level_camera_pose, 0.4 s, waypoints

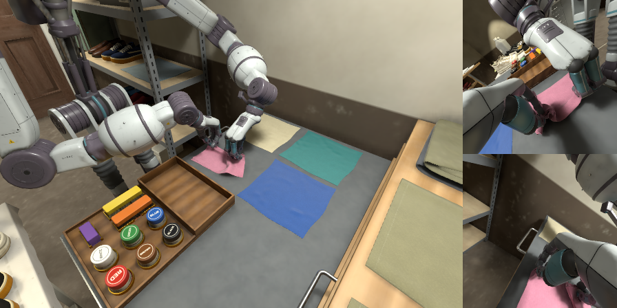R -104 569 748, 0 100 -1, 67 1 74, 0, tips 23 66 148, 30 81 153, 6 65 152. L 14 566 680, 1 100 -1, 67 0 75, 0, tips 24 -56 152, 30 -76 153, 6 -61 155. Base. Camera 606, -1 64 77, 100 2 0
R474642437500600499567501574000t500500500i500500500m500500500 L504641420501600499567500575000t500500500i500500500m500500500 B500500500

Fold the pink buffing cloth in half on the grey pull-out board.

R474642437499600500567500574000t500505497i500494498m500499499 L504640419502600498567500575000t500481492i499510497m500509495
